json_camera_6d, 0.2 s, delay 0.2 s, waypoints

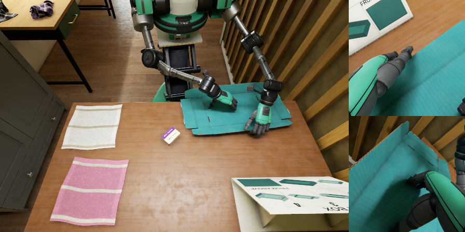R 253 -53 939, 4 56 83, 99 -12 2, 96, tips 15 -15 122, 21 106 124, 4 106 125, -13 107 122, -28 104 102. L 375 49 884, -23 51 83, 7 -84 54, 0, tips 64 -96 80, 23 -80 105, 4 -84 111, -13 -78 106, -32 -69 91. Base. Camera 774, 0 -55 -84
{"right": {"position": [0.253, -0.053, 0.939], "rotation": [-0.111, -0.823, 0.558, 0.993, -0.117, 0.025], "gripper": 0.096, "thumb": [0.015, -0.015, 0.122], "index": [0.021, 0.106, 0.124], "middle": [0.004, 0.106, 0.125], "ring": [-0.013, 0.107, 0.122], "little": [-0.028, 0.104, 0.102]}, "left": {"position": [0.375, 0.049, 0.884], "rotation": [-0.971, -0.181, -0.159, 0.069, -0.840, 0.538], "gripper": 0.000, "thumb": [0.064, -0.096, 0.080], "index": [0.023, -0.080, 0.105], "middle": [0.004, -0.084, 0.111], "ring": [-0.013, -0.078, 0.106], "little": [-0.032, -0.069, 0.091]}, "base": [0.000, 0.000, 0.000]}

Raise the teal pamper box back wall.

{"right": {"position": [0.252, -0.043, 0.957], "rotation": [-0.109, -0.833, 0.542, 0.993, -0.118, 0.018], "gripper": 0.091, "thumb": [0.017, 0.002, 0.126], "index": [0.021, 0.106, 0.124], "middle": [0.003, 0.109, 0.126], "ring": [-0.013, 0.107, 0.122], "little": [-0.028, 0.104, 0.102]}, "left": {"position": [0.376, 0.050, 0.881], "rotation": [-0.974, -0.172, -0.146, 0.066, -0.836, 0.545], "gripper": 0.000, "thumb": [0.064, -0.097, 0.079], "index": [0.023, -0.080, 0.105], "middle": [0.004, -0.084, 0.111], "ring": [-0.013, -0.078, 0.105], "little": [-0.031, -0.067, 0.089]}, "base": [-0.001, 0.000, 0.000]}
